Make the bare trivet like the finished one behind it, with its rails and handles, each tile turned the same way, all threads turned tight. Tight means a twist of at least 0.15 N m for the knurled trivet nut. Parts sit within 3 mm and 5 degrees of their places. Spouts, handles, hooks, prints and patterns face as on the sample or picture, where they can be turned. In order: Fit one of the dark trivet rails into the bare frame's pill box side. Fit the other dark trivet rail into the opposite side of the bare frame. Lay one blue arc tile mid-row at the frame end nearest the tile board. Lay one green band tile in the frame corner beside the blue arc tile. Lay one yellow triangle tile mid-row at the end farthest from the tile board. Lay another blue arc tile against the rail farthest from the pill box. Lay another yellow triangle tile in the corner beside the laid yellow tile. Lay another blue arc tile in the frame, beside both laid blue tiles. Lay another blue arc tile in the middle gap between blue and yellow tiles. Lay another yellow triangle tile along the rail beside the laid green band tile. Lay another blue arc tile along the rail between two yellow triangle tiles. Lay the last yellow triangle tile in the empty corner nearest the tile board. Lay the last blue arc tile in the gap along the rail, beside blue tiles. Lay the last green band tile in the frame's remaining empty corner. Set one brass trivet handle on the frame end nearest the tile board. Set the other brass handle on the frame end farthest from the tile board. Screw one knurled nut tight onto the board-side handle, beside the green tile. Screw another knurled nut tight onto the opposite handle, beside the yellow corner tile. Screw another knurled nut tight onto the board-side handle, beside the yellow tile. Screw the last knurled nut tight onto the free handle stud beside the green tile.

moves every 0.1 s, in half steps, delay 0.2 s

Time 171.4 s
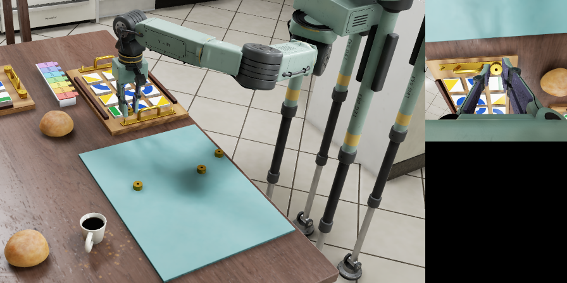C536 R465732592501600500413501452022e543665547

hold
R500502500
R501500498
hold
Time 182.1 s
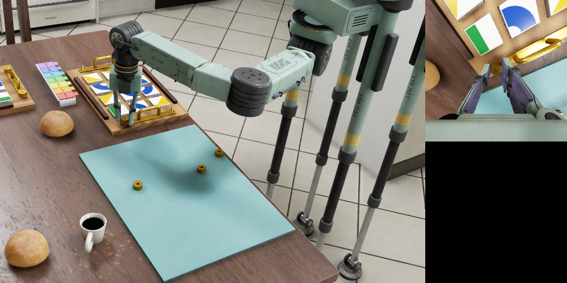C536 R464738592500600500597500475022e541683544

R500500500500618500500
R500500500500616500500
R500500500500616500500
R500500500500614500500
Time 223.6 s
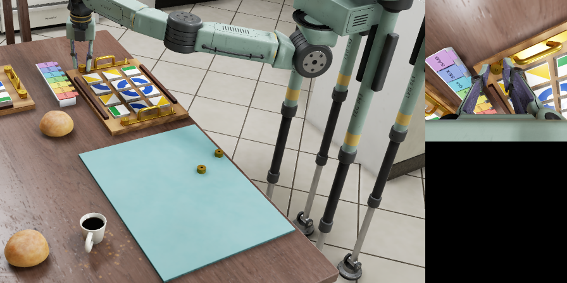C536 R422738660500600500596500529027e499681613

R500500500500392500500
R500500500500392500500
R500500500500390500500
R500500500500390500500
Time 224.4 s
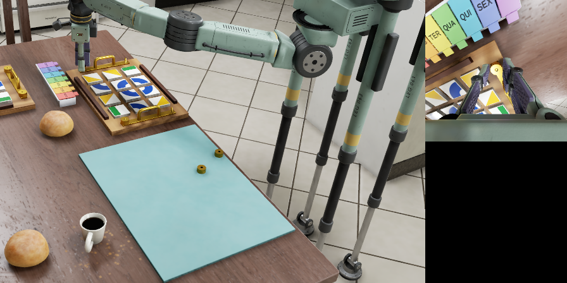C536 R422739660500600500464500593027e500679613

R500500500500388500500
R500500500500390500500
R500500500500392500500
R500500500500390500500
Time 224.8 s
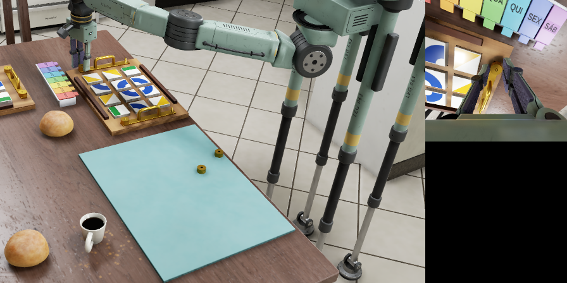C536 R422739660500600500409500540027e500678613

R500500500500392500500
R500500500500406500500
R499500502500430500492
R501500503500484500500
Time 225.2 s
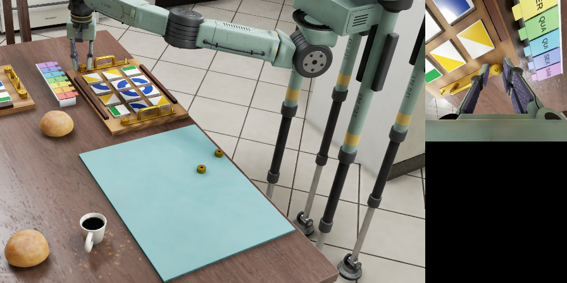C536 R422739660500600500403500475027e500677613

R502500501500538500500
R501500498500580500500
R501500498501600498500
R501500498501608498495
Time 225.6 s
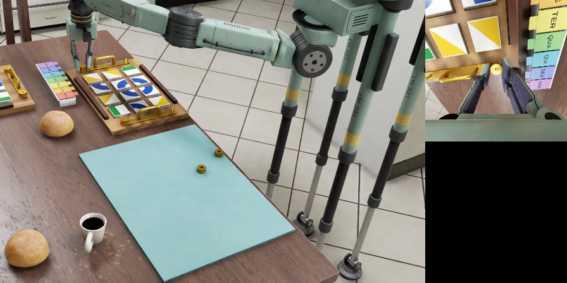C536 R422739660500600500403500474023e500678613

R501500498500610500500
R500500500500612500500
R500500500500610500500
R500500500500610500500
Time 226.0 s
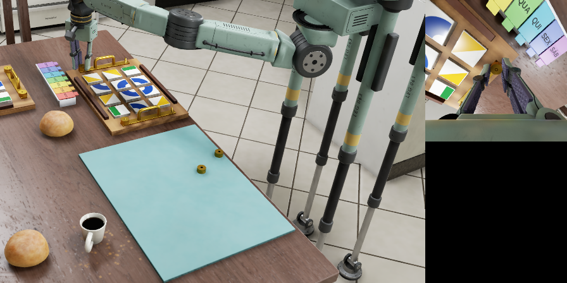C536 R422739660500600500412500548022e500679613

R500500500500610500500
R498500499500608500500
R498500499500612500500
R500500500500610500500
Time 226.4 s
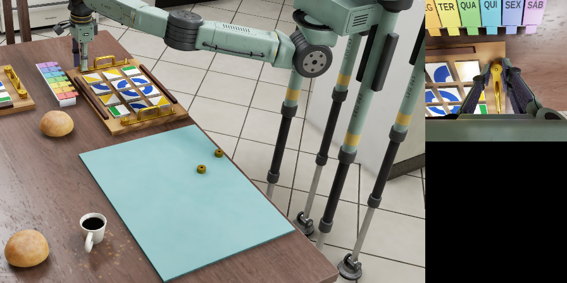C536 R422739660500600500481500598022e500679613

R500500500500612500500
R500500500500610500500
R500500500500608500500
R500500500500610500500
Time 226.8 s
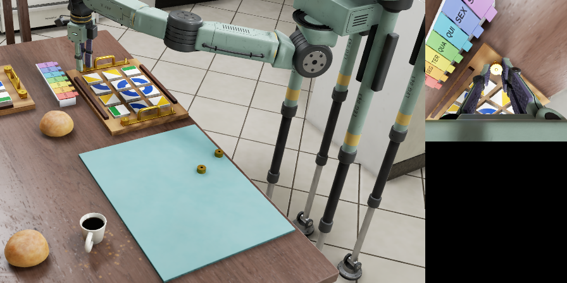C536 R422739660500600500555500583022e500680613

R500500500500610500500
R499500502500612500500
R499500502500610500500
R499500502500612500500
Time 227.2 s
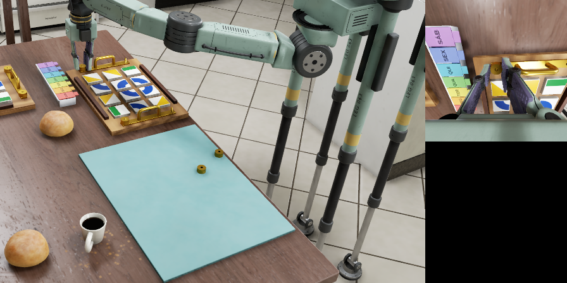C536 R422739660500600500598500521022e499681613

R500500500500610500500
R500500500500610500500
R500500500500608500500
R502500501500608500500
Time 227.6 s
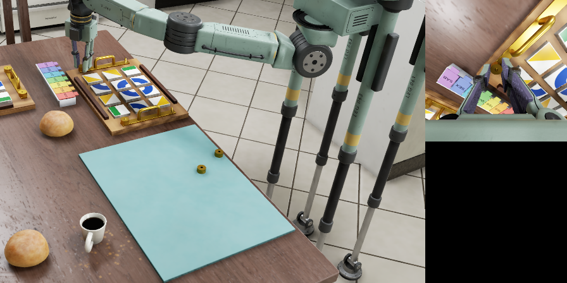C536 R422739660500600500589500454022e499681613

R502500501500608500500
R502500501500612500500
R502500501500610500500
R502500501500596500500
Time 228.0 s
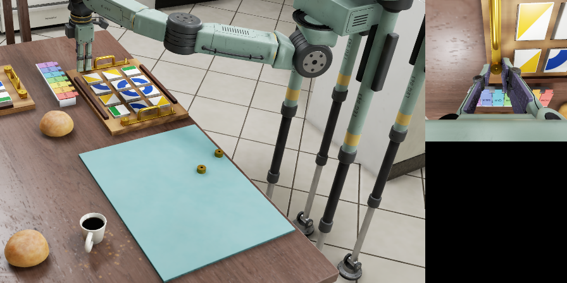C536 R422739660500600500522500403022e499682613

R502500501500578500500
R502500501500544500500
R500500500498518499500
hold
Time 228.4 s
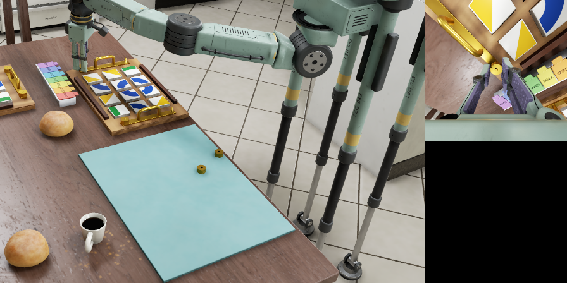C536 R422739660500600500470500405022e499682613

hold
R500500500500472500510
R500500500500440500505
R500500500500414500500
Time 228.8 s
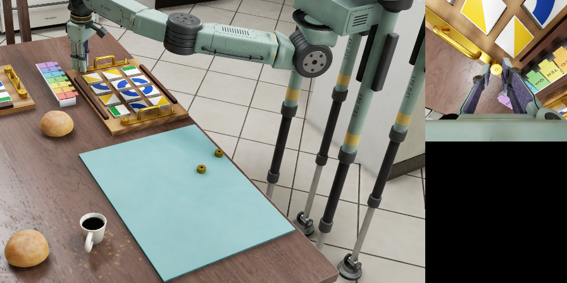C536 R422739660500600500468500405022e499682613

R500500500500400500500
R500500500500392500500
R500500500500390500500
R500500500500392500500
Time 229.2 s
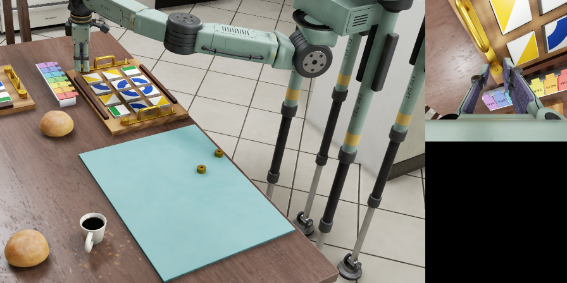C536 R422739660500600500530500405027e499682614

R500500500500388500500
R500500500500388500500
R498500499500388500500
R498500499500390500500
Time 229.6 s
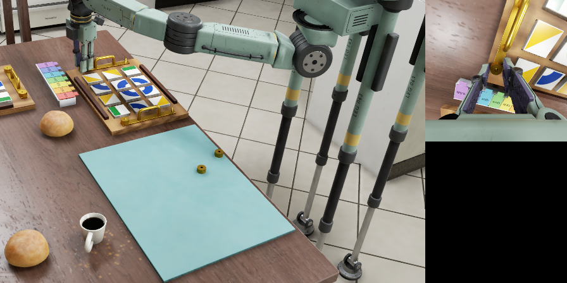C536 R422739660500600500592500462027e499681614

R500500500500392500500
R501500498499392502500
R501500498500392500500
R501500498500388500500
